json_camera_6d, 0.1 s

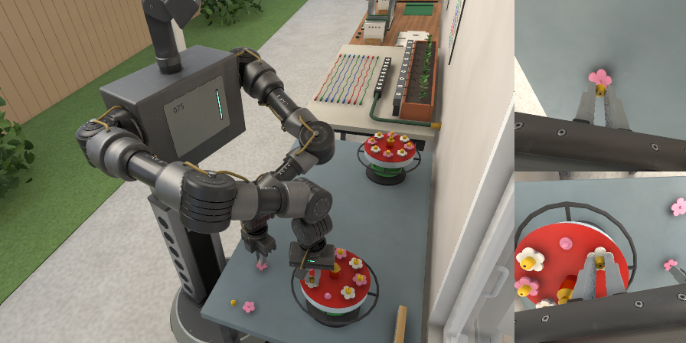R 147 286 967, 10 78 62, -98 -4 21, 14. L 12 284 1177, 10 78 62, 69 40 -60, 14. Base. Camera 1805, -10 -78 -62
{"right": {"position": [0.147, 0.286, 0.967], "rotation": [-0.187, 0.630, -0.754, -0.977, -0.042, 0.207], "gripper": 0.014}, "left": {"position": [0.012, 0.284, 1.177], "rotation": [0.719, -0.488, 0.495, 0.688, 0.400, -0.605], "gripper": 0.014}, "base": [0.000, 0.000, 0.000]}

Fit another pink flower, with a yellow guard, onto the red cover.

{"right": {"position": [0.147, 0.284, 0.966], "rotation": [-0.187, 0.628, -0.755, -0.977, -0.041, 0.208], "gripper": 0.000}, "left": {"position": [0.011, 0.284, 1.177], "rotation": [0.719, -0.488, 0.496, 0.689, 0.399, -0.605], "gripper": 0.000}, "base": [0.000, 0.000, 0.000]}
